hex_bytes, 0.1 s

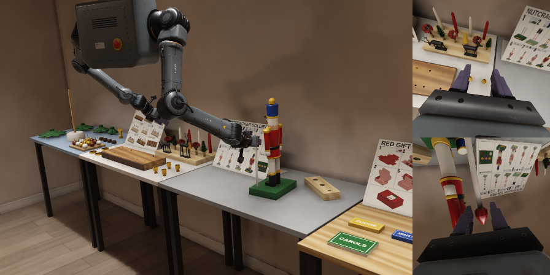R 193 487 1865, 41 29 87, -91 0 42, 40. L -282 453 2323, 52 68 52, 70 0 -71, 47. Base. Camera 1532, -2 23 97, 100 7 0

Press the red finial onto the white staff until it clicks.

80080080080080080093C800800800800800800810800800800
